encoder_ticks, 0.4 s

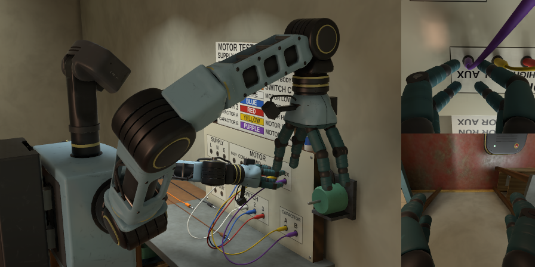R joints 18 136 4 93 -42 109 95, 322 -419 443, 0 0 -100, 0 100 0, 112, tips 19 -66 131, 19 66 131, -19 66 131, -19 -66 131. L joints 67 43 -75 107 -1 -62 -10, 665 152 234, 98 0 -21, 0 100 0, 22, tips 18 20 131, 19 -19 131, -19 -18 131, -19 18 131. Torso joints 684. Base. Camera -230 -1094 691, 45 87 -20, 89 -46 -3
2253,3593,2094,3107,1565,3283,3132,112,19,-66,131,19,66,131,-19,66,131,-19,-66,131,2807,2542,1194,3260,2038,1345,1930,22,18,20,131,19,-19,131,-19,-18,131,-19,18,131,684,0,0,2048

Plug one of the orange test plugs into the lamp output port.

2253,3593,2093,3107,1565,3283,3132,112,19,-66,131,19,66,131,-19,66,131,-19,-66,131,2806,2543,1195,3262,2036,1345,1931,23,18,19,131,19,-19,131,-19,-20,131,-19,19,131,684,0,0,2048
